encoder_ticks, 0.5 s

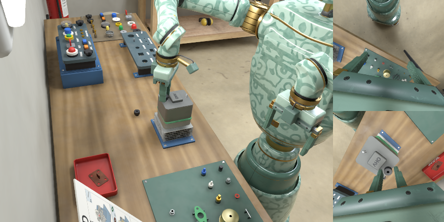R joints 114 43 -104 101 -111 104 -101, 490 -211 176, 0 -1 -100, 81 58 -1, 30. L joints 131 39 -110 132 136 -89 112, 340 138 198, 0 -1 -100, 0 100 -1, 110. Torso joints 320. Base. Camera 958 368 740, -49 -59 -65, -80 59 6
3347,2537,868,3201,781,3229,893,30,3537,2493,792,3552,3598,1041,3321,110,320,0,0,2048

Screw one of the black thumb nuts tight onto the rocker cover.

3347,2535,868,3197,783,3230,887,0,3536,2493,792,3552,3598,1040,3320,110,320,0,0,2048
